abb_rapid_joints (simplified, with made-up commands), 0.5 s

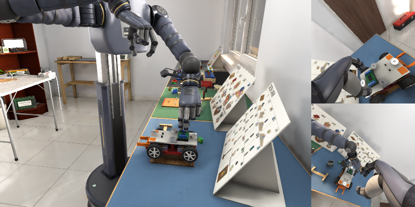R joints 89 72 -76 134 78 -68 36, 431 -202 1142, 0 0 -100, 86 50 1, 37, tips 15 21 124, 24 73 125, 6 73 125, -10 40 66, -22 39 60. L joints 46 1 -58 71 39 -59 -3, 565 -122 892, 3 -1 -100, -57 82 -2, 62, tips 15 -8 125, 23 -85 125, 6 -85 126, -10 -40 66, -21 -39 59. Torso joints 780. Base. Camera 996 -687 1216, -68 66 -33, 70 72 0
T_ROB_R: MoveAbsJ [89.3,71.5,-76.5,134.4,77.9,-68.3,35.8], v10, fine, tool0;
T_ROB_R: g_MoveTo 37.3;
T_ROB_R: Set_thumb [14.9,20.7,124.5];
T_ROB_R: Set_index [23.8,73.2,125.3];
T_ROB_R: Set_middle [6.4,72.9,125.2];
T_ROB_R: Set_ring [-9.8,40.2,66.1];
T_ROB_R: Set_little [-21.5,39.1,59.8];
T_ROB_L: MoveAbsJ [46.2,1.1,-57.6,71.1,38.9,-59.1,-2.6], v10, fine, tool0;
T_ROB_L: g_MoveTo 62.2;
T_ROB_L: Set_thumb [14.9,-8.0,124.7];
T_ROB_L: Set_index [23.5,-85.0,125.4];
T_ROB_L: Set_middle [6.0,-85.5,125.6];
T_ROB_L: Set_ring [-9.6,-39.9,65.8];
T_ROB_L: Set_little [-21.4,-38.5,59.1];
Set_torso [779.7];
Set_base [0.0,0.0,0.0];

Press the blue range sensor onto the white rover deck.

T_ROB_R: MoveAbsJ [89.3,71.6,-76.4,134.4,77.9,-68.2,35.7], v10, fine, tool0;
T_ROB_R: g_MoveTo 37.4;
T_ROB_R: Set_thumb [14.7,21.4,124.5];
T_ROB_R: Set_index [24.2,73.7,125.4];
T_ROB_R: Set_middle [6.4,73.0,124.8];
T_ROB_R: Set_ring [-9.9,40.2,65.9];
T_ROB_R: Set_little [-21.3,39.1,59.8];
T_ROB_L: MoveAbsJ [39.3,17.9,-54.1,93.0,41.7,-64.7,-0.7], v300, fine, tool0;
T_ROB_L: g_MoveTo 62.5;
T_ROB_L: Set_thumb [15.0,-8.1,124.8];
T_ROB_L: Set_index [23.5,-84.9,125.4];
T_ROB_L: Set_middle [6.0,-85.6,125.6];
T_ROB_L: Set_ring [-9.7,-39.8,65.8];
T_ROB_L: Set_little [-21.0,-38.7,58.6];
Set_base [0.0,-0.1,0.0];
